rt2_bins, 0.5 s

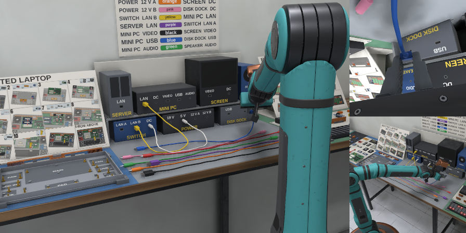R 672 -352 92, 74 -37 -56, 45 89 0, 16. Camera -426 499 415, 88 -42 -24, -44 -90 -4

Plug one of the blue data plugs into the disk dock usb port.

0 165 136 119 127 126 185 255
